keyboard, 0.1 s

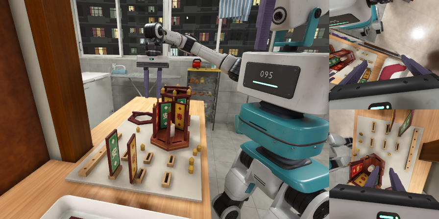R -50 190 706, -2 100 -10, -99 0 17, 39. L 230 -13 323, 0 100 0, 30 0 -95, 128. Base. Camera 442, 0 34 94, 100 -1 0

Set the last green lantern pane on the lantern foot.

R> a7 f2 s22 k2 z3
